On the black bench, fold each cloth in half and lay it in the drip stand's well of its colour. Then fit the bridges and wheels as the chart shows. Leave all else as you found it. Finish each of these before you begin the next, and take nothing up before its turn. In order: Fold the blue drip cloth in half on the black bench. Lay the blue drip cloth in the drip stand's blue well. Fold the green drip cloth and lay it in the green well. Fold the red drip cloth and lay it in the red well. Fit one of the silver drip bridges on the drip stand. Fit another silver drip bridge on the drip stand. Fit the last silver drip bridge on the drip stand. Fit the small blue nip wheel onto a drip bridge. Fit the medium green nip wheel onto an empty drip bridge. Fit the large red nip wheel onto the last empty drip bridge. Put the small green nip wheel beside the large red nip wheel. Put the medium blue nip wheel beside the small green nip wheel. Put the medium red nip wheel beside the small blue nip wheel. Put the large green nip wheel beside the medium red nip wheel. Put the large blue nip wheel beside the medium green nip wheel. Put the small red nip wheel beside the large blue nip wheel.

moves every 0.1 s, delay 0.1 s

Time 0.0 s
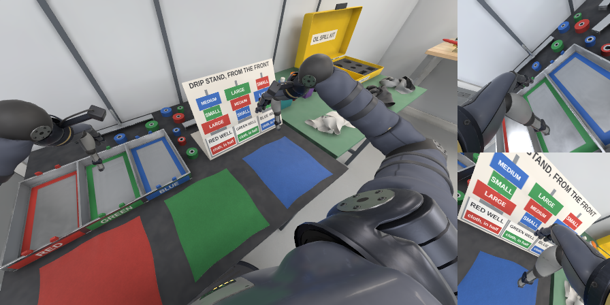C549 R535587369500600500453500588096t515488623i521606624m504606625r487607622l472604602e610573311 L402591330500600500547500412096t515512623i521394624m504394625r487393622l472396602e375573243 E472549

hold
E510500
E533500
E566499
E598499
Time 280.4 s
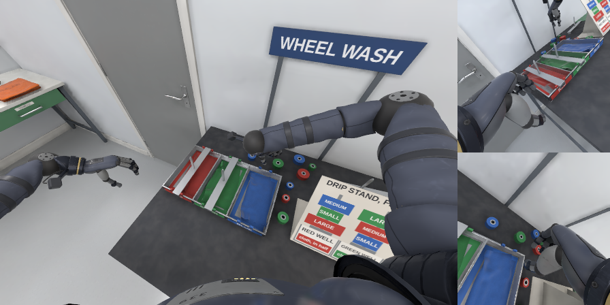C551 R544630352518598495558493581017t515525624i515570626m506543574r490540566l479539560e592551317 L400636331535593494425525439060t515491624i521416625m504416625r487416622l473414609e368579246 E492550

R539499506500508500500
R540500506500508500500
R540500506500509500500e522497485
R540500506500509500500e522496484
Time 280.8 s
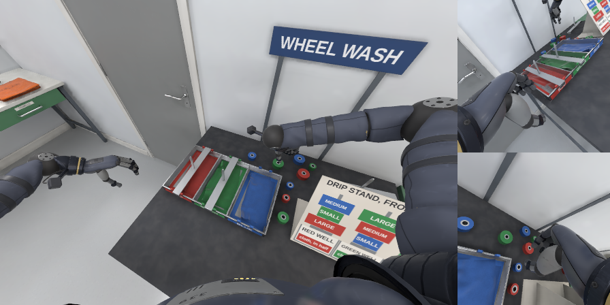C551 R561630354517598493568494573017t515525624i515570626m506543574r490540566l479539560e603551311 L400636331535593495425525439060t515491624i521416625m504416625r487416622l473414609e367579246 E492550

R539500505500508500500e520499484
R539500503500508499500e519500484
R539499502500508499500e518499484
R539500501500508500500e516499484
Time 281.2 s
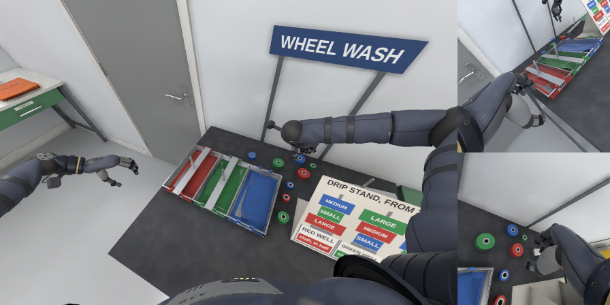C551 R579630356516598491577493564017t515525624i515570626m506543574r490540566l479539560e612550303 L400636331535593495425525439060t515491624i521416625m504416625r487416622l473414609e368579246 E492550

R538501499500508500500
R537500498500508500500
R537499496500509500500
R538500494500510500500
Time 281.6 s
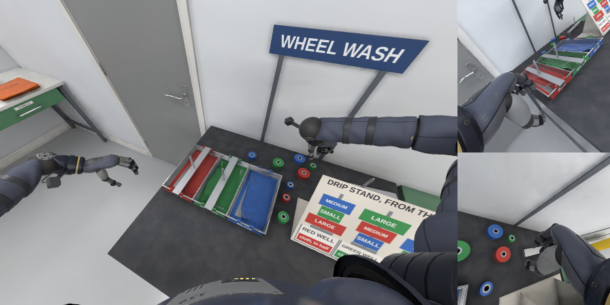C551 R595629355514598489584494553017t515525624i515570626m506543574r490540566l479539560e619550295 L400636331535593495425525439060t515491624i521416625m504416625r487416622l473414609e367578246 E492550

R538501492500510499500e513499483
R538502491500510499500e513499482
R538503491500510500500e512501482
R538504490500510500500e511502482
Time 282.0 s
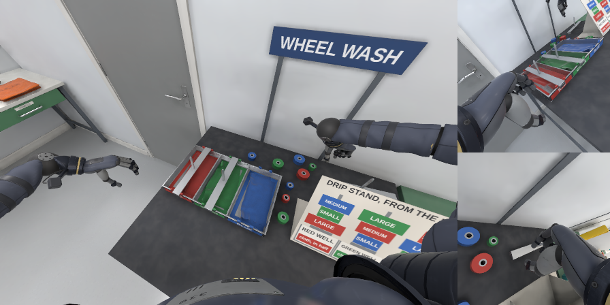C551 R612631351513598486591494540017t515525624i515570626m506543574r490540566l479539560e625551288 L400636331535593494425525439060t515491624i521416625m504416625r487416622l473414609e368579246 E492550

R539504489500510500500e510502483
R539504489500509500500e509502484
R538505488500509499500
R537506488500510499500
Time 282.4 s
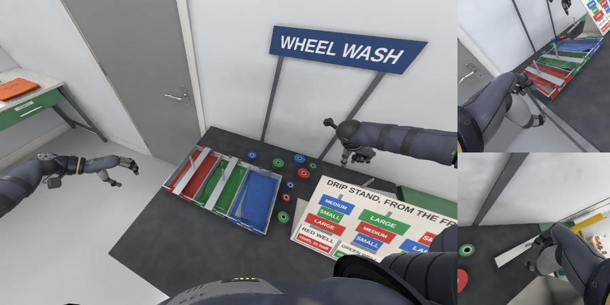C551 R629633346511598485596494526017t515525624i515570626m506543574r490540566l479539560e629552280 L400636331535593495425525439060t515491624i521416625m504416625r487416622l473414609e367579246 E492550

R537507489500510500500
R536508489500510500500
R534509490500508500500
R532511491500505500500
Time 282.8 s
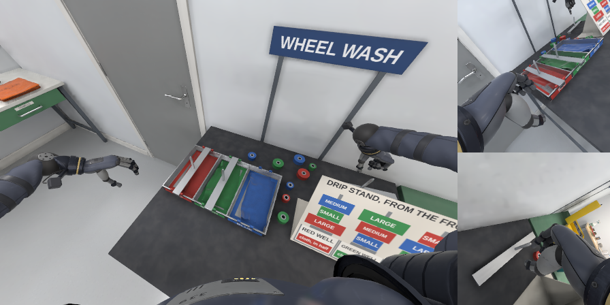C551 R644637341508598483599494512017t515525624i515570626m506543574r490540566l479539560e631553276 L400636331535593495425525439060t515491624i521416625m504416625r487416622l473414609e368579246 E492550

R528515491
R524516492
R518514495501500499500
R512510497
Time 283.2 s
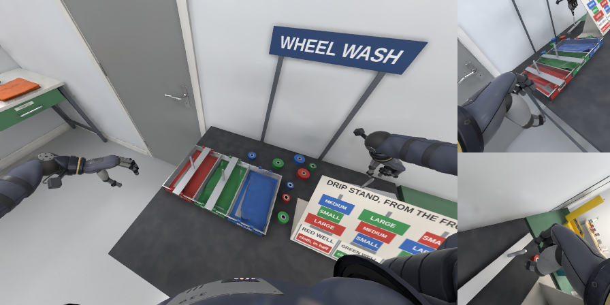C551 R655643338508598483599494510017t515525624i515570626m506543574r490540566l479539560e632555275 L400636331535593495425525439060t515491624i521416625m504416625r487416622l473414609e367579246 E492550

R505505498
hold
R500500500
hold
Rt500501500i500498500
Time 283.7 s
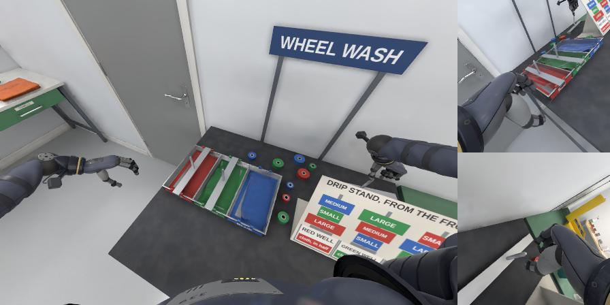C551 R657644338508598484599493510017t515525624i515570626m506543574r490540566l479539560e632555275 L400636331535593495425525439060t515491624i521416625m504416625r487416622l473414609e368579246 E492550

R500502500t500505499i500494499r500500499l500500499
R500505500t500503500i500496500r499500500
R500508500t500505499i500495499r500500499
R500509500t500499500i499500500r500500501
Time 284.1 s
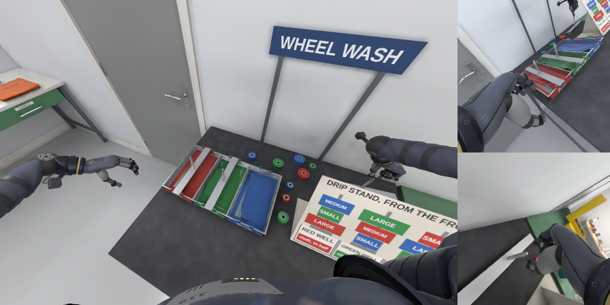C551 R657647338508598484599493510011t515528624i515566625m506543574r490540566l479539559e631556276 L400636331535593495425525439060t515491624i521416625m504416625r487416622l473414609e368579246 E492550

R500510500t500499500
R500511500i500501500
R500510500499500500500
R501510500
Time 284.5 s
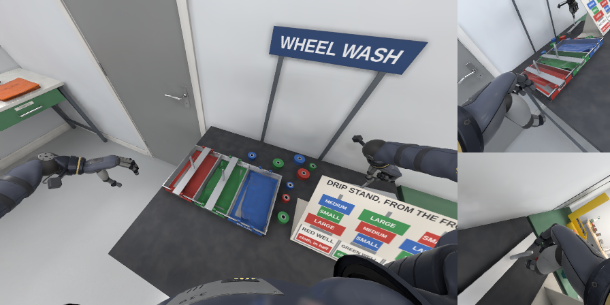C551 R657651338509598483599493510012t515527624i515566625m506544574r490540566l479539559e630557278 L400636331535593495425525439060t515491624i521416625m504416625r487416622l473414609e367579246 E492550

R500509500
R500508500
R501506500
R500504500
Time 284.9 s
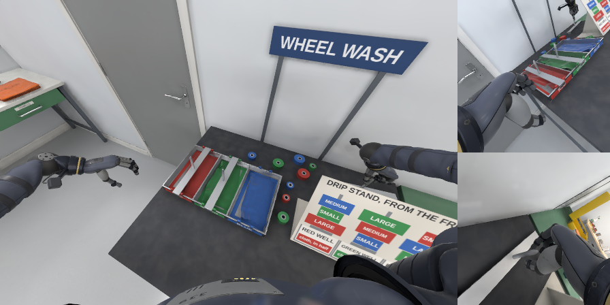C551 R657655338509598483599493510012t515527624i515566625m506544574r490540566l479539559e629559280 L400636331535593495425525439060t515491624i521416625m504416625r487416622l473414609e368579246 E492550

hold
R500500500
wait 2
Rt500504500i500496500
hold
Rt500504500i500496500
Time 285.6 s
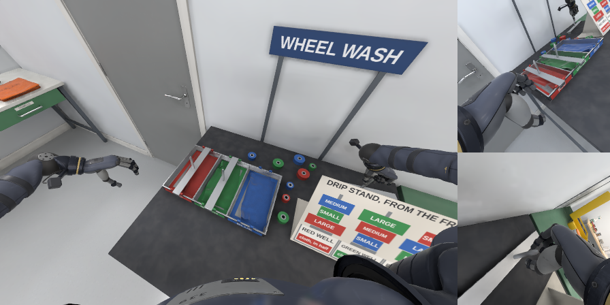C551 R657655338509598483599493510009t515530624i516563625m506544574r490540566l479539559e629559280 L400636331535593495425525439060t515491624i521416625m504416625r487416622l473414609e368579246 E492550

Rt500504500i500496500
Ri500496500
Rt500503500i500496500
Rt500504500i501495500
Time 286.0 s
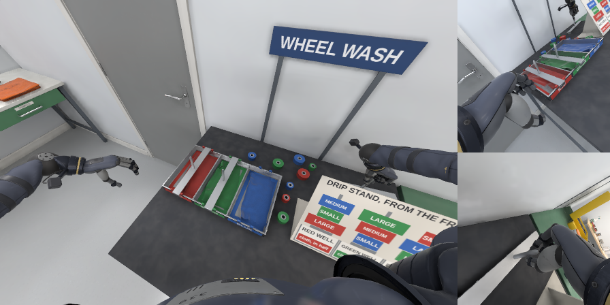C551 R657655338509598483599493510003t515534624i516559625m506544574r490540566l479539559e629559280 L400636331535593495425525439060t515491624i521416625m504416625r487416622l473414609e368579246 E492550

Ri501495500
Rt499500500i500499500
Rt500504499i500494498m500500499r500500499
Rt501509497i502490496m501500497r500500497l500501498
Rt501513496i502487495l501500497
Rm500500497r500500497
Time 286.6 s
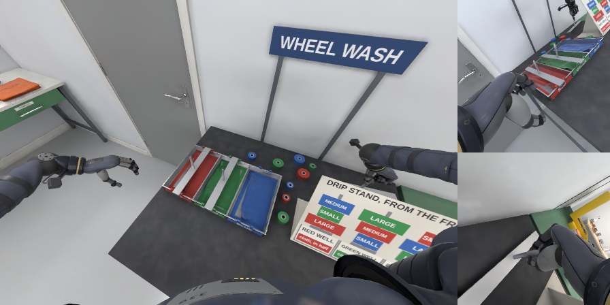C551 R657655338509598483599493510000t515535624i516557625m506544572r490540564l479539558e629559280 L400636331535593494425525439060t515491624i521416625m504416625r487416622l473414609e367579246 E492550

Rt502513496i502488496m500500497r500500497l501501498
Rm500500497r500500497l501500498
Rm500500497r500500497l500500498
Rm500500497r500500497l500500498
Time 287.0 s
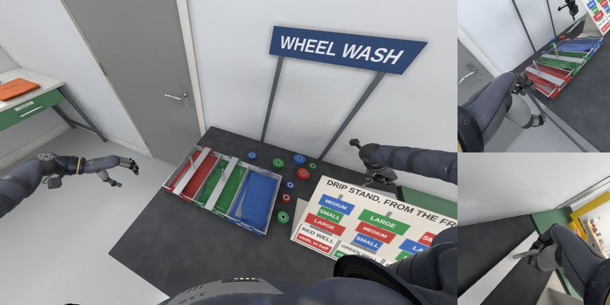C551 R657655338509598483599493510000t515536624i517557626m506544568r490540561l479539555e629559280 L400636331535593495425525439060t515491624i521416625m504416625r487416622l473414609e368579246 E492550

hold
Rm500500497r500501497l500501498
hold
Rm500500497l500501498
hold
Rm500501498r500501499l500501499
hold
R500499500
